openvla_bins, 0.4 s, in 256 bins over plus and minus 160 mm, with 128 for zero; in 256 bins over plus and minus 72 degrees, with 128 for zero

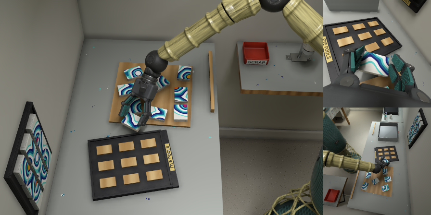R -110 38 1591, -39 91 10, -85 -40 35, 74. Base. Camera 1384, 1 -60 -80

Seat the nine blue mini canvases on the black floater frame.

113 171 102 129 97 86 150 128 128 128
